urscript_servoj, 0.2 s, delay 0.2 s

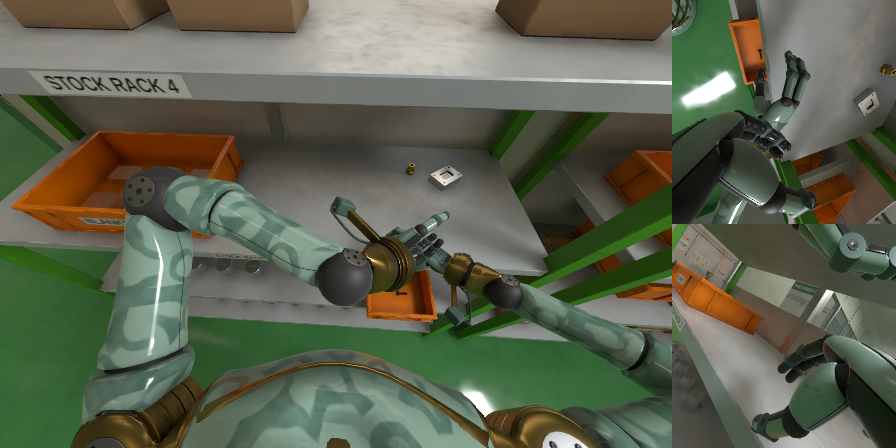R joints 82 83 76 132 -1 0 -90, 365 -111 446, 26 58 -78, 65 49 58, 49, tips 13 9 104, 18 71 105, 3 70 105. L joints 117 10 93 125 57 58 88, 329 -144 599, 62 -78 10, 2 13 99, 48, tips 13 -9 105, 18 -69 106, 4 -69 105. Torso joints 713. Camera 128 1 893, 57 4 -82, 6 -100 0
servoj([1.4239, 1.4440, 1.3265, 2.3072, -0.0212, 0.0055, -1.5724]) # right
rq_move(101) # right
set_thumb([0.013, 0.009, 0.104]) # right
set_index([0.018, 0.071, 0.105]) # right
set_middle([0.003, 0.070, 0.105]) # right
servoj([2.0370, 0.1695, 1.6146, 2.1872, 0.9881, 1.0174, 1.5319]) # left
rq_move(104) # left
set_thumb([0.013, -0.009, 0.105]) # left
set_index([0.018, -0.069, 0.106]) # left
set_middle([0.004, -0.069, 0.105]) # left
set_torso([0.713])

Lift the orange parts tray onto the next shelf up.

servoj([0.8678, 1.4835, 1.7660, 2.3312, 0.1324, -0.1604, -2.0870]) # right
rq_move(116) # right
set_thumb([0.013, 0.010, 0.104]) # right
set_index([0.018, 0.069, 0.105]) # right
set_middle([0.003, 0.069, 0.105]) # right
servoj([1.9299, 0.1524, 1.6663, 2.1512, 0.9646, 1.0016, 1.7294]) # left
rq_move(110) # left
set_thumb([0.013, -0.011, 0.105]) # left
set_index([0.018, -0.069, 0.105]) # left
